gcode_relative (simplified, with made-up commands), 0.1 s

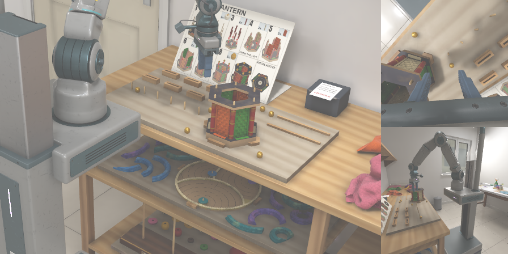R 501 -113 189, 0 0 -100, 60 80 0, 50. Base. Camera -1045 -1118 1027, 72 49 -50, 58 -81 5

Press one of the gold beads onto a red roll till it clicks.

G91 G1 X-0.1 Y23.4 Z-6.0 A0.0 B0.0 C-2.0 S50.5
